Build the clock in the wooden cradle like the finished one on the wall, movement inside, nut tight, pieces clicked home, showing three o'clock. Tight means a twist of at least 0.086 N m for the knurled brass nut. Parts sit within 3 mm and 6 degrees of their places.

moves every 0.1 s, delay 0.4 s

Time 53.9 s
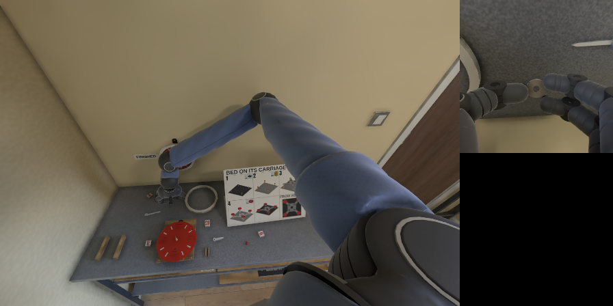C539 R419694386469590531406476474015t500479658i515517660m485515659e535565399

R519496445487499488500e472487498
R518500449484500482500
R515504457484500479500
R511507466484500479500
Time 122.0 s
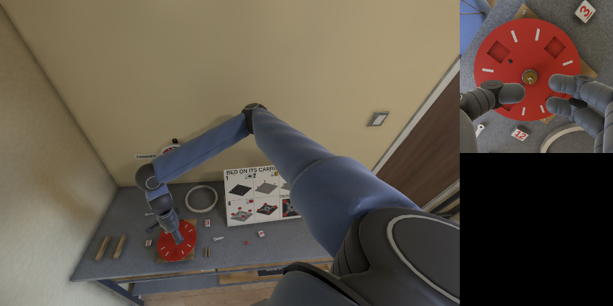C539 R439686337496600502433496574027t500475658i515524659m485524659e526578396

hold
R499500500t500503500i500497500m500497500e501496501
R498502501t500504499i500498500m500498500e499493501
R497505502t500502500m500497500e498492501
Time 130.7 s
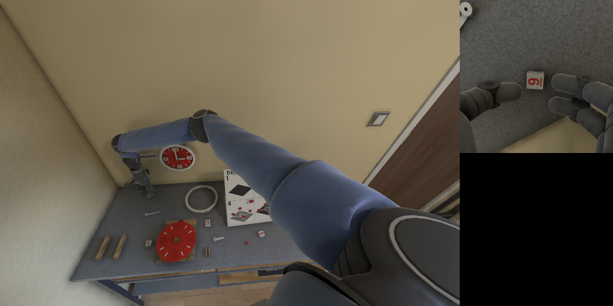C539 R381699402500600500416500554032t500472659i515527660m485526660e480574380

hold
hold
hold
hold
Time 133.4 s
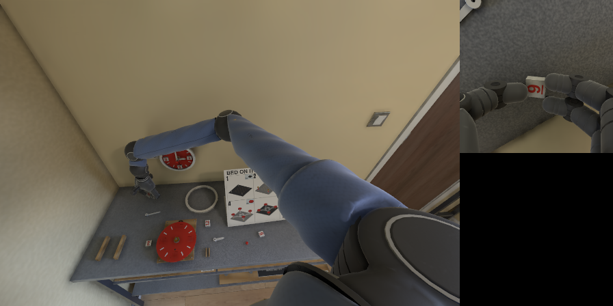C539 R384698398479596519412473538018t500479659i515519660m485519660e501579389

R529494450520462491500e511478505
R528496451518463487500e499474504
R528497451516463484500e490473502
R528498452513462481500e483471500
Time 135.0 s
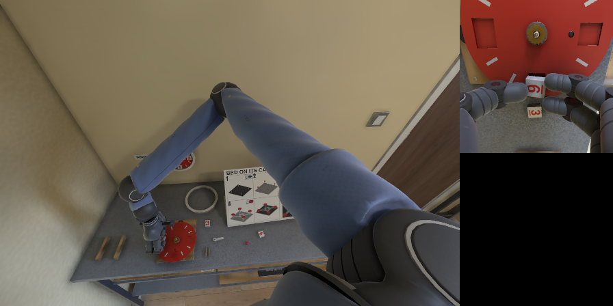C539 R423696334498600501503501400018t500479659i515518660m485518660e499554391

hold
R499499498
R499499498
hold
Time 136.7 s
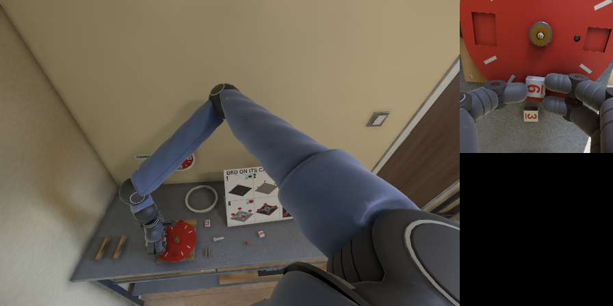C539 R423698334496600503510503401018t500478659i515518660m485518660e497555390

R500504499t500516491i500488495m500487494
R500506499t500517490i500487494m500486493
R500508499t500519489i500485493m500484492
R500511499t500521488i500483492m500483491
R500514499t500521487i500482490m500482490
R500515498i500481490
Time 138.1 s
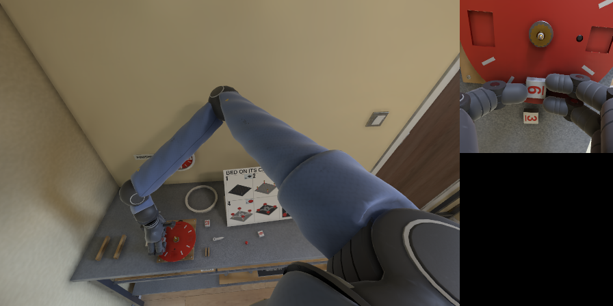C539 R422700335496600503510504401018t500479657i515519659m485519659e496557391

Rt500515492i500486493m500486493e502499501
Rt500517490i500485492m500485492
Rt500520488i500483491m500483491
Rt500521486i500482490m500482490
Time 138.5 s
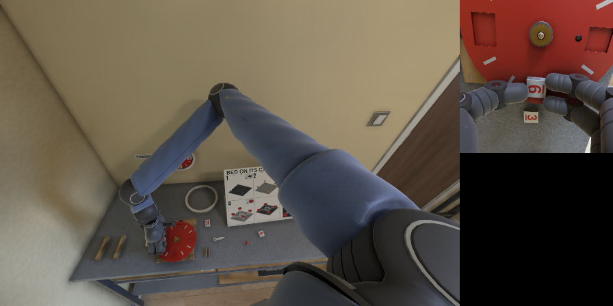C539 R424698334496600503510503401018t500479658i515519661m485519660e497554390

Rt500517490i500486493m500486493
R500500498t500506497i500495498m500495498
R500501498t500499500i500501500m500501500
R500501499t500497500i500502500m500502500
Rt500496500i500504500m500504500
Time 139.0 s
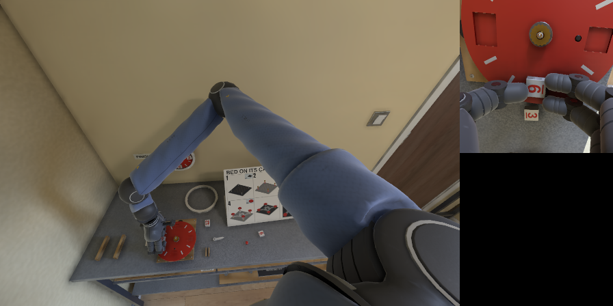C539 R423697334496600503510503401017t500479659i515519661m485519661e497553390

Rt500493500i500507500m500507500
Rt500495500
hold
Rt500500499m500501499
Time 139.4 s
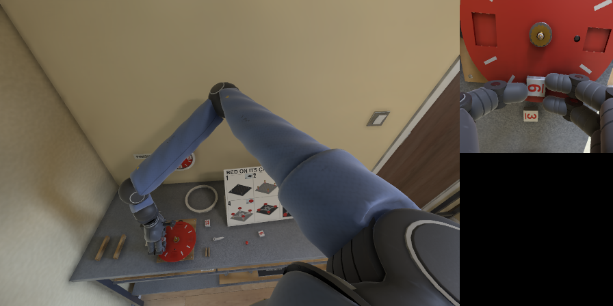C539 R423697334496600503510503401018t500479659i515519661m485519661e497554390

Ri500501499m500501499
R499497498
R498494498t500500501
R495489499
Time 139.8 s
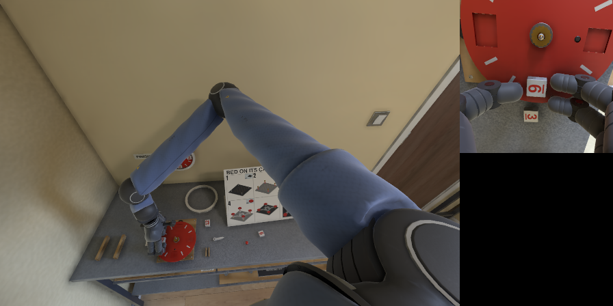C539 R423697334496600503510503401032t500472659i515526661m485526661e497554390

R489485499500499499500
R477488498499497498500
R466494497499497498500
R465504498499497498500
R471512498499497498500
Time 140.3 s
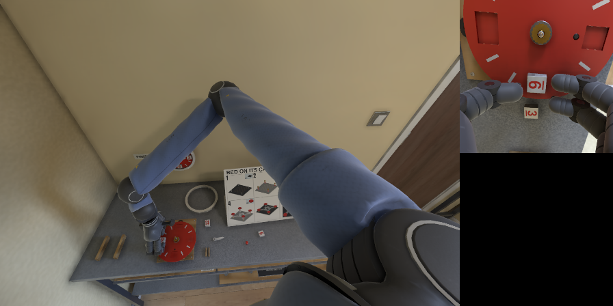C539 R422695334496600503510503401032t500472659i515527660m485527660e497552390

R482513499499498499500
R492509499e492507497
R498503499
R499500499
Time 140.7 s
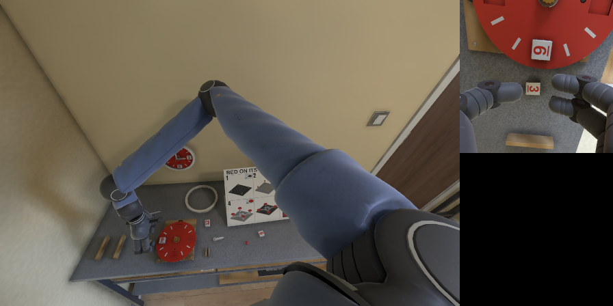C539 R411693334499600501514501401032t500472659i515527660m485527660e488552386

hold
hold
R500504499
R500510499500499500500
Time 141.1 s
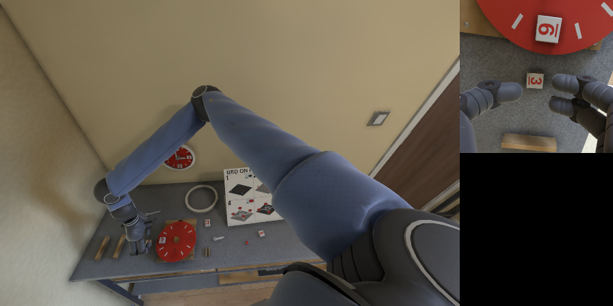C539 R406697334500600500516500401032t500472659i515527660m485527660e483554383

R500514499
R499515499
R500512499
R500507499
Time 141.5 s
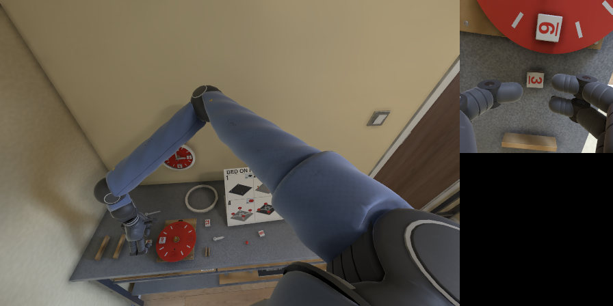C539 R406698334500600500516500401032t500472659i515527660m485527660e483555383

R500502499
hold
hold
hold
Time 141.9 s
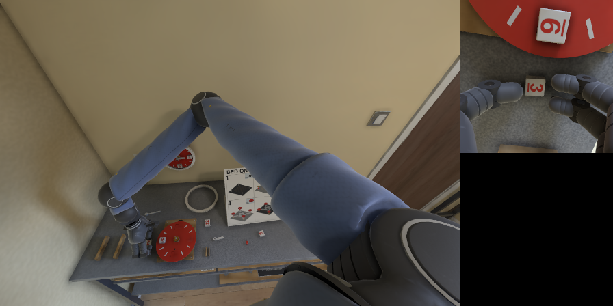C539 R406704334500600500517500401032t500472659i515527660m485527660e483559383

hold
R500499499
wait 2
R500499499t500505499i500495500m500495500
hold
Rt500504500i500495500m500495500
Rt500503500i500495500m500495500
Ri500495500m500495500
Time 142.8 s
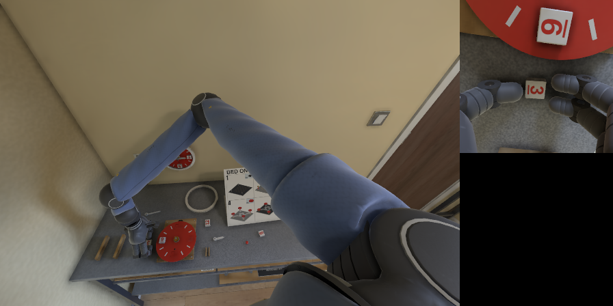C539 R406705334500600500517500401032t500472659i515527660m485527660e483560383

Rt500503500i500495500m500495500
Rt500499500i500500501m500499500
Rt500502499i500498499m500498499
Rt500502498
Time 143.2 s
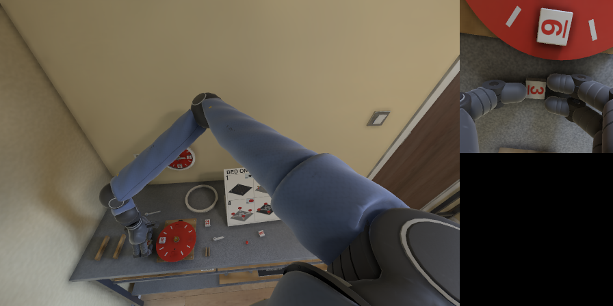C539 R406705334500600500517500401022t500477658i515521660m485521660e483560383

Rt500504499i500497499m500497499
Rt500503499
Rt500504499i500497499
Rt500504498
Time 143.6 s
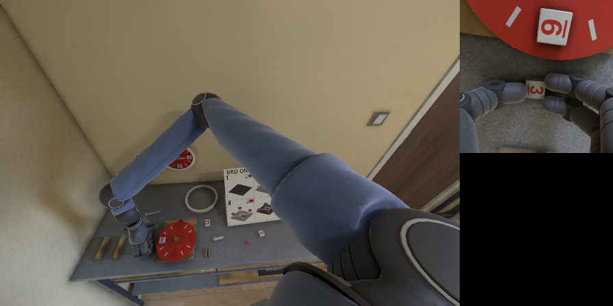C539 R406705334500600500517500401018t500478659i515518660m485518660e483560383

Rt500505498i500496498m500496498
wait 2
R500499499t500506497i500495498m500495498
R500497499
R500493499t500508496i500494497m500494497
R500490499
R501485499500497500500
R504480499500492500500
R510476499502482501500e508474505
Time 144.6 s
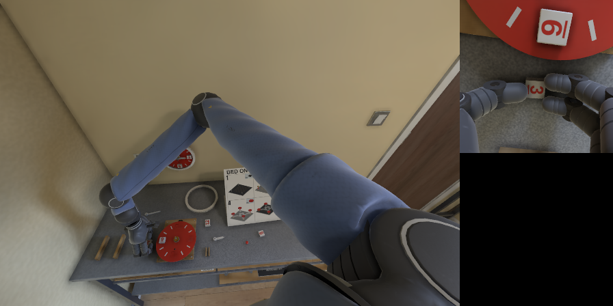C539 R406704334500600500517500401018t500478659i515518660m485518660e483560383

R515475499504473504500e511468505
R520476499508465509500e521467509
R524481499513460512500e527472511
R526485499516458513500e527477510
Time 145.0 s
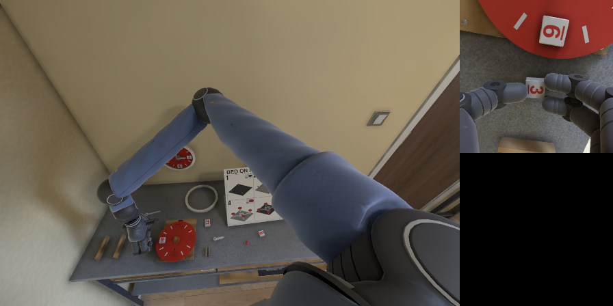C539 R407698334500600500522500402018t500478659i515518660m485518660e484555384

R525491499517460510500e526491510
R524492499517460504500e531506513
R523493500516460498500e525504510
R523495500513461493500e527507510
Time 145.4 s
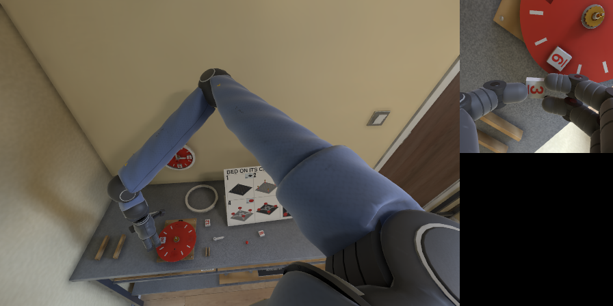C539 R413690335489599507558512420018t500478659i515518660m485518660e492541387

R522496500510461489500e523503508
R522497501508461486500
R522498501507460485500
R522499500511460490500e518506506
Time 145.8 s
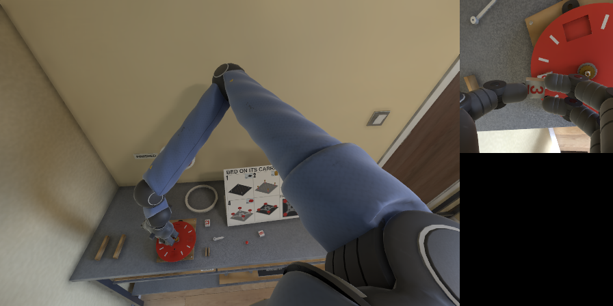C539 R425686335470594518592534480018t500478659i515518660m485518660e502539391

R524501499514460496500e531521511
R526503500515460498500e536527512
R524504501514461496500e529519509
R522507500510460490500e524512506
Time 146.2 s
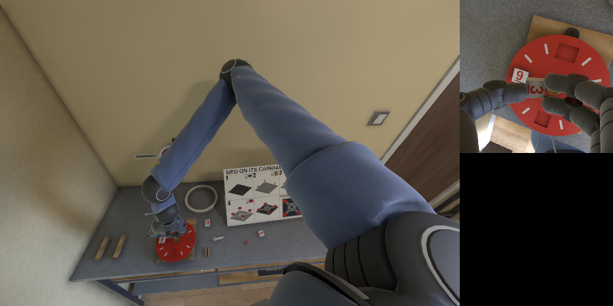C539 R434685336477596515591516539018t500478659i515518660m485518660e507536393

R520508500505461484500e521512505
R518513501498465481500e515510504
R514516501493470480500
R509514501491480483500
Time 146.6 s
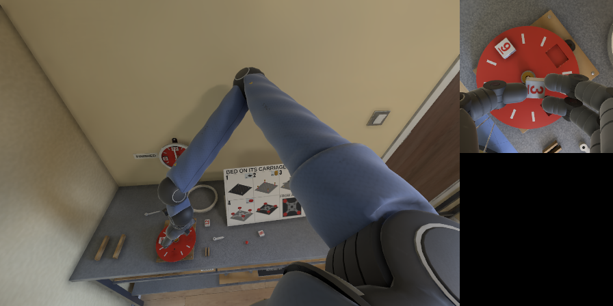C539 R445686337472594519553498585018t500478659i515518660m485518660e519544397

R504509501492489488500
R501504500495495493500
hold
hold
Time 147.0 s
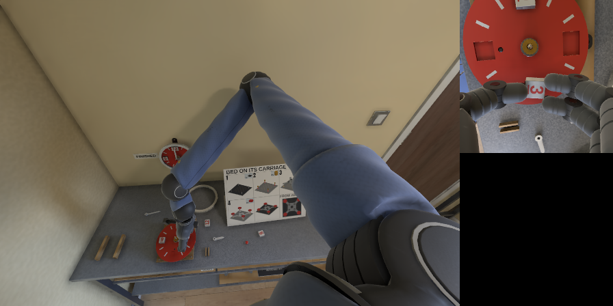C539 R452691337486598510507491599018t500478659i515518660m485518660e523547398

hold
hold
R500500498
R500502498
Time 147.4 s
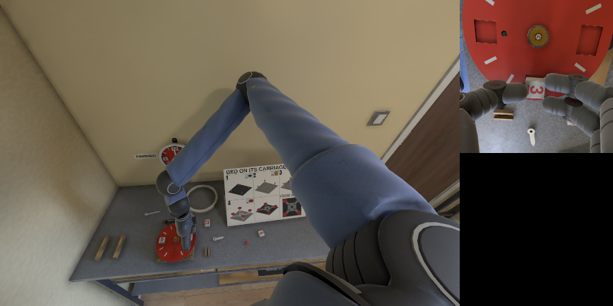C539 R455695337500600500490500600018t500478659i515518660m485518660e521547397

R500504498
R499504498
R499504498
hold
hold
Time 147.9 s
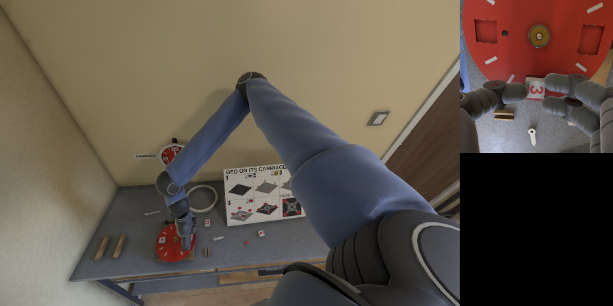C539 R455695337500600500491500600018t500478659i515518660m485518660e520548397

hold
R500500499t500513493i500489495m500490496
R500502499t500520488i500484491m500484492
R500504499t500521487i500482490m500483491
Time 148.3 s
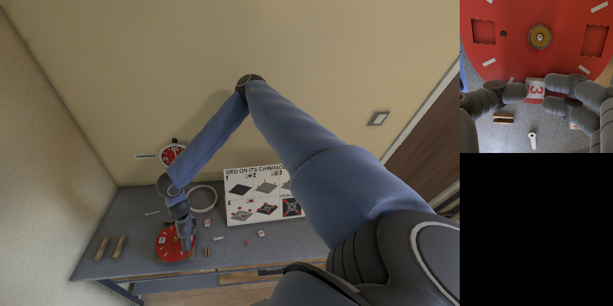C539 R455697337500600500491500600018t500478659i515518660m485518660e520549397

R500507499t500522487m500482491
R500510499
R500512499
R500514499
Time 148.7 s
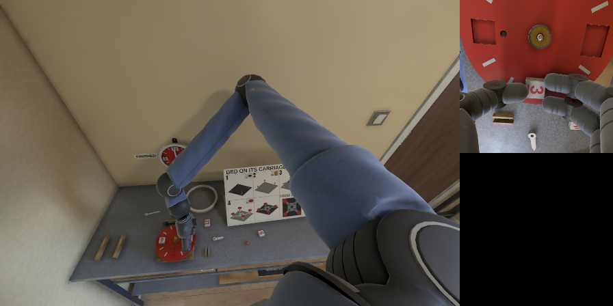C539 R455697337500600500491500600018t500478659i515518660m485518660e520549397

R500517499
hold
R500515499
R500510499
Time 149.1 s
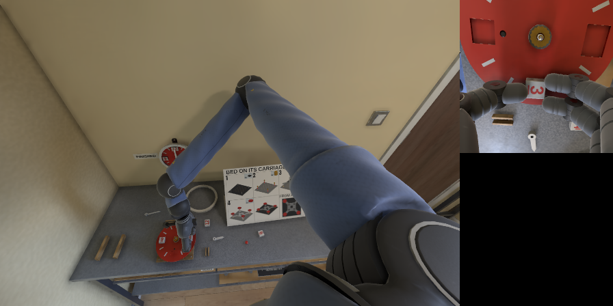C539 R454698338500600500490500600018t500478658i515518660m485518660e520550398

R500505499
R500500499
R500497499
R500496498
R500496498
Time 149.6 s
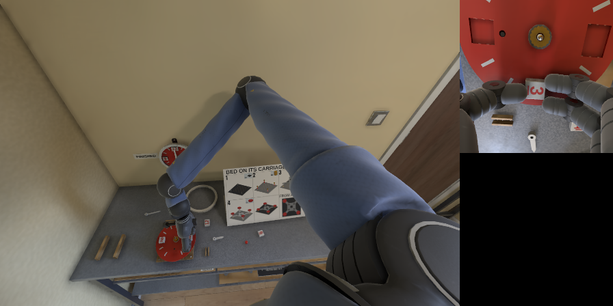C539 R454698338500600500491500600018t500478657i515518658m485518659e520551398

Rm500481489
hold
hold
R499499499t500516490i500485492m500485492
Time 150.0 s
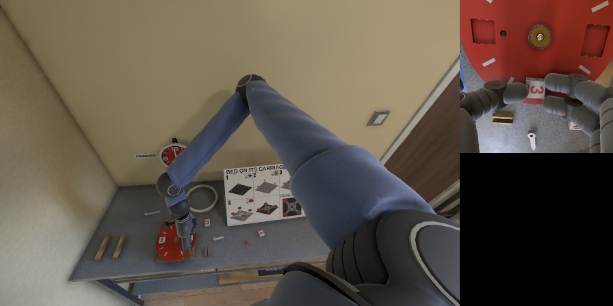C539 R455697337500600500491500600017t500479659i515518661m485518661e520550397

R499500499t500506497i500495498m500495498e500499500
Rt500499500i500501500m500501500
Rt500498500i500502500m500502500
R500499499t500496500i500504500m500504500
